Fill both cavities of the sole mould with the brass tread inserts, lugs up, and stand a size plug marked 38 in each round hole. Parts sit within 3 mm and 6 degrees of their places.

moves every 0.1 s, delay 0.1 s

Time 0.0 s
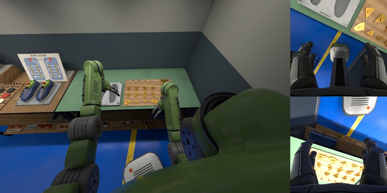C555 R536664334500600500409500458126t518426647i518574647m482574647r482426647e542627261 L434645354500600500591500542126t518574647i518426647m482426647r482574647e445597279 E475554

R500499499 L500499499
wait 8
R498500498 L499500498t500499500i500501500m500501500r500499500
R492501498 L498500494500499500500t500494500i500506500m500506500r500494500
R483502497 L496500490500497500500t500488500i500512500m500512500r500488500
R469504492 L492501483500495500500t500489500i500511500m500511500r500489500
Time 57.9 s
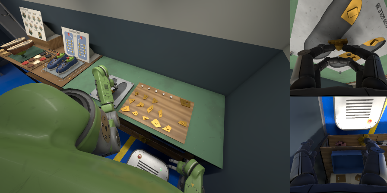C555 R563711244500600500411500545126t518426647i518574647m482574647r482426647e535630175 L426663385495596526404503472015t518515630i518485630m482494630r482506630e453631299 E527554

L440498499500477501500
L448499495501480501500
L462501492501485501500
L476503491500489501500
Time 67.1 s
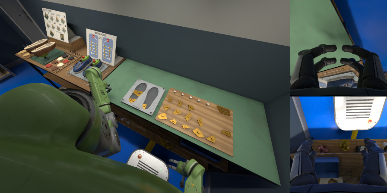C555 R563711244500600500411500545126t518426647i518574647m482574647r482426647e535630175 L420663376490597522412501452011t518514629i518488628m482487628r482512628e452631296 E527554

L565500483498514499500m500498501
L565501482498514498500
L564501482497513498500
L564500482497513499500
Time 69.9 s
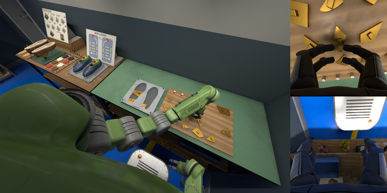C555 R562711244500600500411500545126t518426647i518574647m482574647r482426647e534630175 L588666329503600504424500565019t518517631i518483631m482483631r482517631e518617292 E527554

hold
hold
L498500500
L497500500
hold
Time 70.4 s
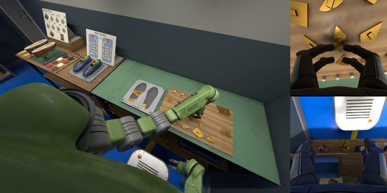C555 R562712244500600500411500545126t518426647i518574647m482574647r482426647e534630175 L588666329503600504424500565019t518517631i518483631m482483631r482517631e518617292 E527554

hold
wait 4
L499502500500501500500
L499506500
L499512499
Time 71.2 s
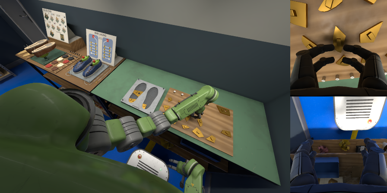C555 R562711244500600500411500545126t518426647i518574647m482574647r482426647e534630175 L587667329503600504424500565019t518517631i518483631m482483631r482517631e518617292 E527554

L500516499t500496500i500503500m500503500r500497500
L500513499500501499500t500494500i500505500m500505500r500495500
L499508499i500505500m500505500r500495500
L498505500t500496500i500505500m500505500r500495500
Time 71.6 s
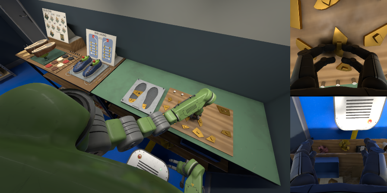C555 R562712244500600500411500545126t518426647i518574647m482574647r482426647e534630175 L588673329503600504425500566013t518514631i518485631m482485631r482515631e518618292 E527554

L499504500t500502500i500502500m500505500r500495500
Li500500499m500505500r500495500
Lm500505500r500495500
L498501500i500501500m500503500r500497500
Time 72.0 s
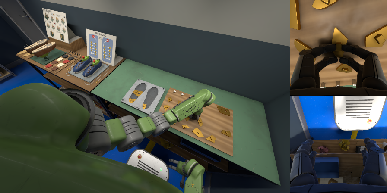C555 R562712244500600500411500545126t518426647i518574647m482574647r482426647e534630175 L588674329504600504425500566010t518514630i518487630m482492631r482508631e518619292 E527554

Lt500496498i500507497m500505496r500495496
Lt500492496i500513494m500511492r500489492
Lt500489494i500517490m500515489r500485489
hold
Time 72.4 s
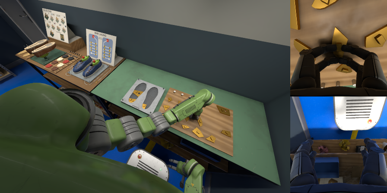C555 R562712244500600500411500545126t518426647i518574647m482574647r482426647e534630175 L588674329504600504425500566007t518512629i518489629m482494629r482506629e517619292 E527554

Lt500489494i500517490m500515490r500485490
Lr500486491
hold
L499499499
L499494499
L498488500
L495478504500499500500
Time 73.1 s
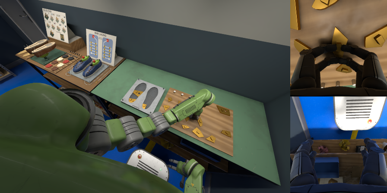C555 R562712244500600500411500545126t518426647i518574647m482574647r482426647e534630175 L588674329503600504425500566007t518511630i518489630m482495629r482505629e517619291 E527554

L489473509500497500500
L479479518500495500500
L469489527500494500500
L460495536500492500500
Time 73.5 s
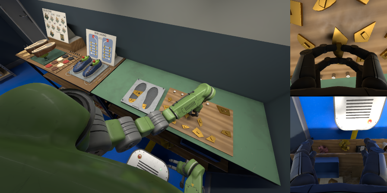C555 R562711244500600500411500545126t518426647i518574647m482574647r482426647e534630175 L583665333504600504422500563007t518511630i518489630m482495629r482505629e515618293 E527554

L453498542499490500500
L450499544499489500500
L450499544500489500500
L449499544500489500500
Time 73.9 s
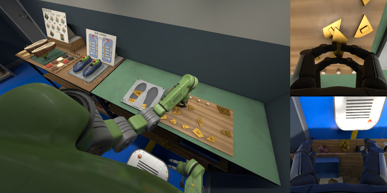C555 R562711244500600500411500545126t518426647i518574647m482574647r482426647e534630175 L564664350504600504414502551007t518511630i518489630m482495629r482505629e505621299 E527554

L449499544500489500500
L450498543500490501500
L450499543500490501500
L451499543501489500500
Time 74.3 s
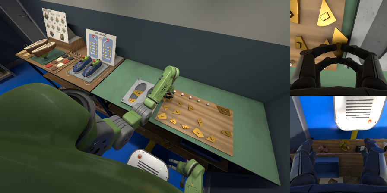C555 R562711244500600500411500545126t518426647i518574647m482574647r482426647e534630175 L545664367504600504408502538007t518511630i518489630m482495629r482505629e496621307 E527554

L451499543501489500500
L450498544500489500500
L451498543500489500500
L455498538501490500500
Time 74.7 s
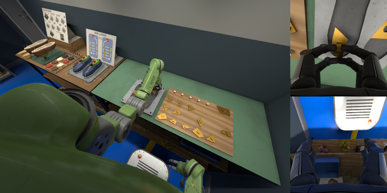C555 R562711244500600500411500545126t518426647i518574647m482574647r482426647e534630175 L521664389503600504402503521007t518511630i518489630m482495629r482505629e488618318 E527554

L460499533501492500500
L471503525501494500500
L481507516501496500500
L491509507501498500500
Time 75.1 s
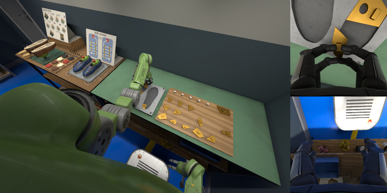C555 R563711244500600500411500545126t518426647i518574647m482574647r482426647e535630174 L504665404503600504400503509007t518511630i518489630m482495629r482505629e482612327 E527554

L497508502501499500500
L500505499
L501501499
hold
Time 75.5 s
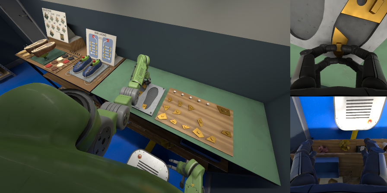C555 R562711244500600500411500545126t518426647i518574647m482574647r482426647e534630175 L501669406503600505400503506007t518511630i518489630m482495629r482505629e480612328 E527554

hold
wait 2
L501498498
L501498497
hold
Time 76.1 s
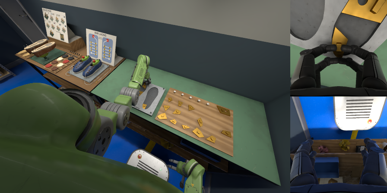C555 R562711244500600500411500545126t518426647i518574647m482574647r482426647e534630175 L502669406503600505400503507007t518511630i518489630m482495629r482505629e481612328 E527554

hold
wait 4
L500500500500499500500
L499503500501498501500
L499505499
